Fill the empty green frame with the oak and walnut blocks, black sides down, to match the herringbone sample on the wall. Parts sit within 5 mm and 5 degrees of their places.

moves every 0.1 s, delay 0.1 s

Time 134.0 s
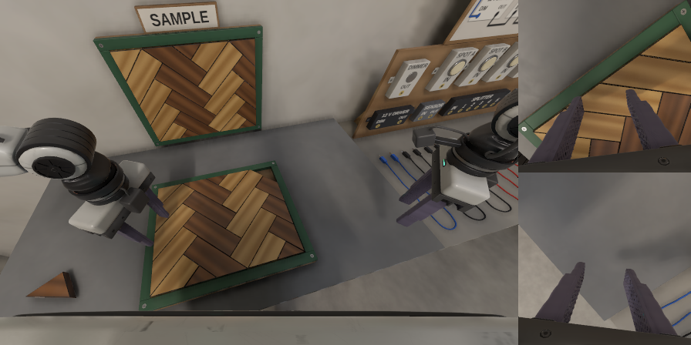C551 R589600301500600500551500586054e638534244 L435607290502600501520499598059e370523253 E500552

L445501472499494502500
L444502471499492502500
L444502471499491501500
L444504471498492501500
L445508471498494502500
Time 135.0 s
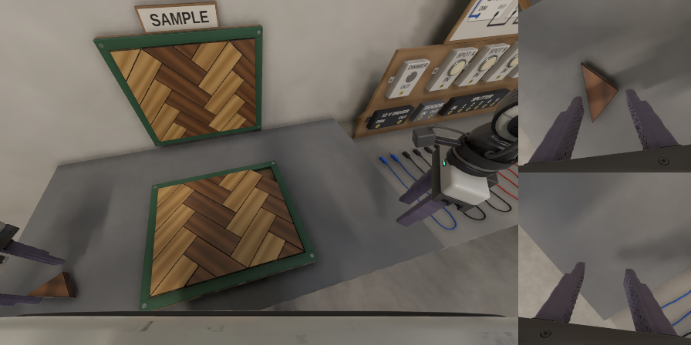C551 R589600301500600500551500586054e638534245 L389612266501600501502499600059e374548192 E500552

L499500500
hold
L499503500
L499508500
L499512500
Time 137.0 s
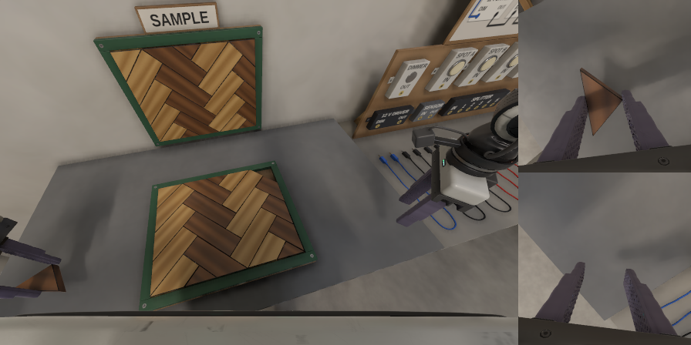C551 R589600301500600500551500586054e638534245 L394605270499600500502500600048e371547199 E500552

L544497529499507500500
L549500533500506499500
L551500534501506499500
L551500534501506499500
L552501534500506498500
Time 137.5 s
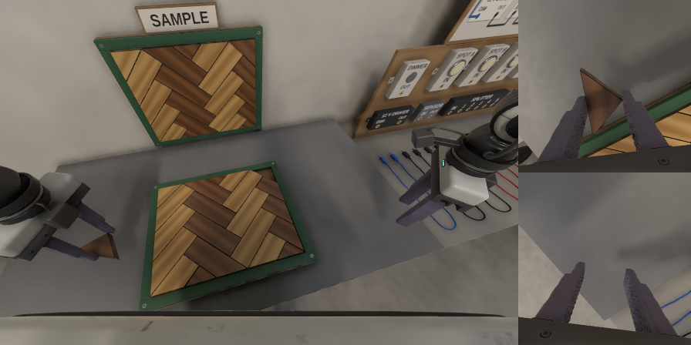C551 R589600301500600500551500586054e638534245 L417604285498600500513501599048e364534229 E500552

L552501534500506498500e523471573
L552500535501507499500e530475568
L551500535501507499500e535483561
L552501535501506498500e540488555
L552501535501506499500
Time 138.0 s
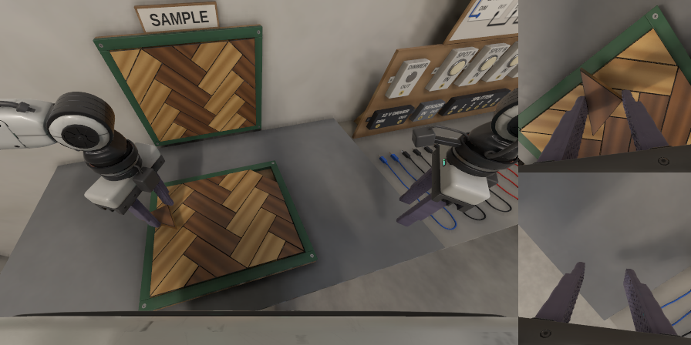C551 R589600301500600500551500586054e638534245 L445604303499600499525501597048e378520269 E500552

L552500535501506499500
L552500535501506499500
L551500535501506499500
L552501536501506499500e550502528
L552501536501508499500
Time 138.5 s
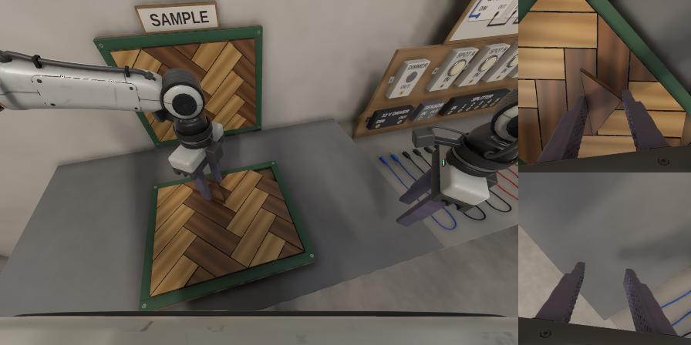C551 R589600301500600500551500586054e638534245 L474604322499600499536502593048e405518293 E500552

L551501536501509499500
L550503536502508499500
L550506535502506499500
L544507531501504499500
L533507524501502499500e541509501
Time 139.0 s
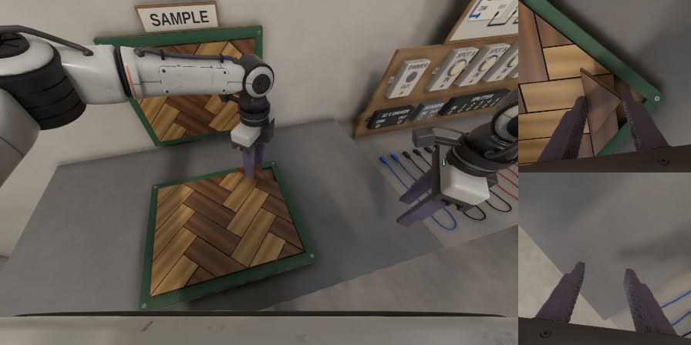C551 R589600301500600500551500586054e638534245 L504607341499600498549502587048e441526303 E500552

L519505516502501499500e526505500
L507503508
hold
hold
hold
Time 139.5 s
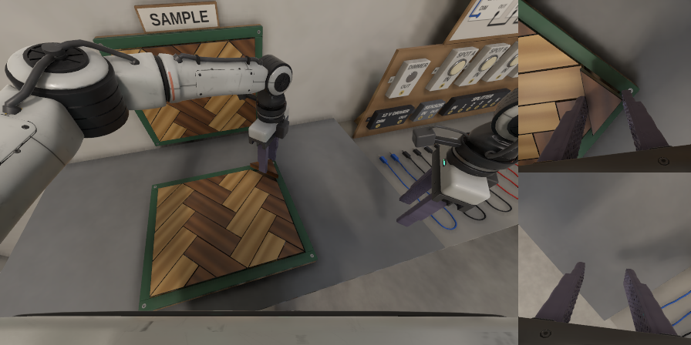C551 R589600301500600500551500586054e638534245 L509608345500600500550500587048e448527303 E500552

hold
hold
L499499501
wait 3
L500503500
L501507500
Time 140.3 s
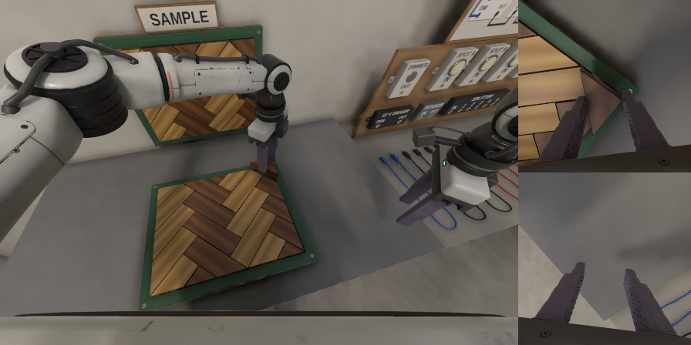C551 R589600301500600500551500586054e638534245 L509608346500600500550500587048e448527303 E500552

L501508500
L500506500
L499504499
L499503497
L499505498499501501500
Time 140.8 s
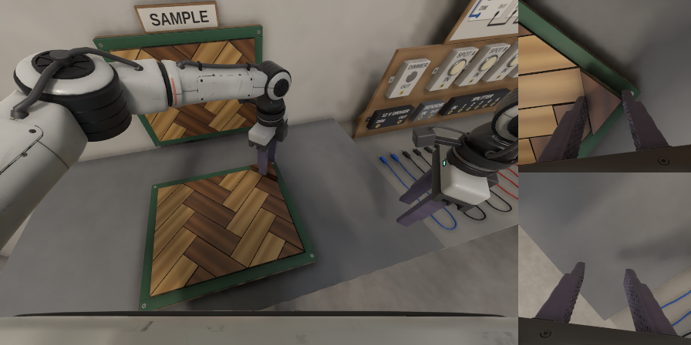C551 R589600301500600500551500586054e638534245 L509611345500600500550500587048e448529304 E500552

L499506500
L500506501497500502500
L500505501495499503500
L500504501495500503500
L500503502497500502500
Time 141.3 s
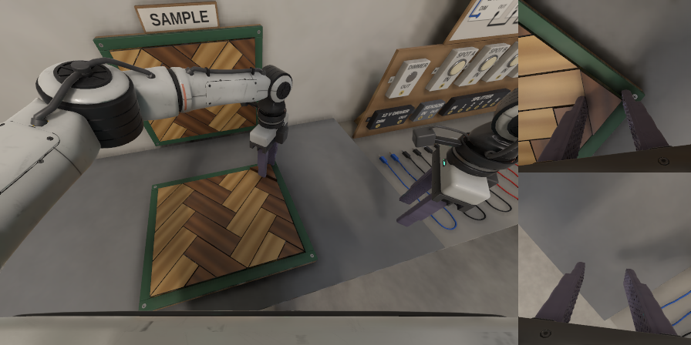C551 R589600301500600500551500586054e638534245 L508614345497600495550506587048e453532303 E500552

L500501502499500501500
hold
hold
L499501501500500500510
L499501501500500500507
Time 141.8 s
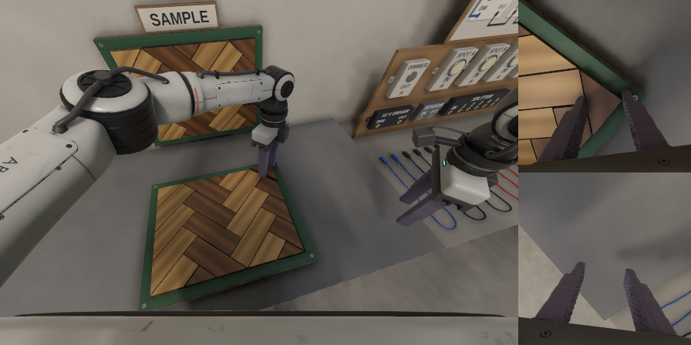C551 R589600301500600500551500586054e638534245 L508615345495599491550510586048e456533303 E500552

hold
hold
hold
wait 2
L500500501
L500498500501500500500
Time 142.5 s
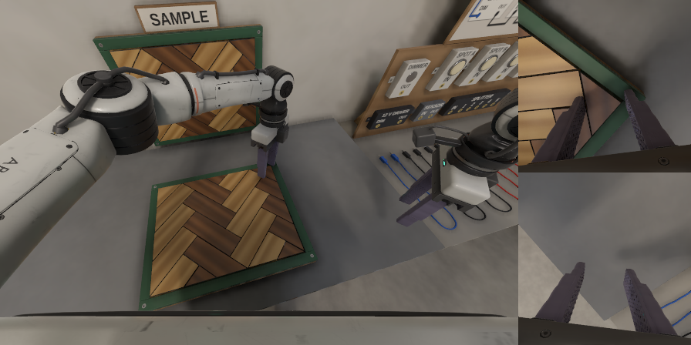C551 R589600301500600500551500586054e638534245 L508615346495599491550510586055e456534302 E500552

L499487499503500498500
L494476499506500497500
L479477492506500497500e455474502
L463486482504500497500e440477498
L450492476e435483493
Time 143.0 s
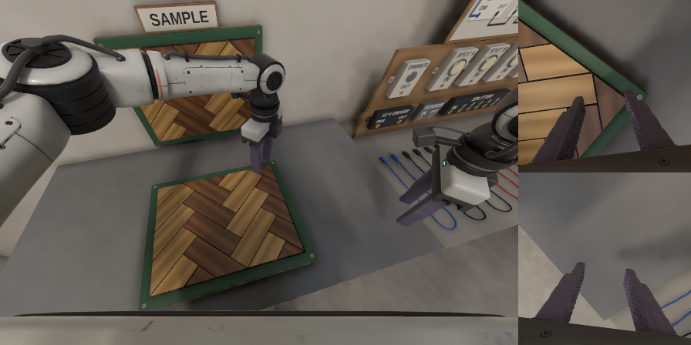C551 R589600301500600500551500586054e638534245 L499606342499600500550500586055e437524303 E500552

L444495473e438488488
L442496472e439491482
L442497471e442493477
L442497472e444494472
L442496472
